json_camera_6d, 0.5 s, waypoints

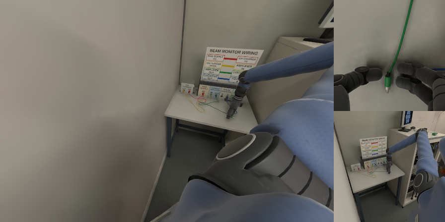R 539 42 962, 0 76 65, 64 -50 59, 25, tips 0 -24 159, 15 23 160, -15 23 160. Base. Head -39 40. Camera 662, 0 -76 -65
{"arm": {"position": [0.539, 0.042, 0.962], "rotation": [-0.772, -0.409, 0.486, 0.635, -0.500, 0.589], "gripper": 0.025, "thumb": [0.000, -0.024, 0.159], "index": [0.015, 0.023, 0.160], "middle": [-0.015, 0.023, 0.160]}, "base": [0.000, 0.000, 0.000], "head": [-0.672, 0.700]}

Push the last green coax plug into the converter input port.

{"arm": {"position": [0.536, 0.043, 0.961], "rotation": [-0.771, -0.412, 0.486, 0.637, -0.502, 0.586], "gripper": 0.008, "thumb": [0.000, -0.017, 0.159], "index": [0.015, 0.012, 0.161], "middle": [-0.015, 0.013, 0.160]}, "base": [0.000, 0.000, 0.000], "head": [-0.672, 0.700]}
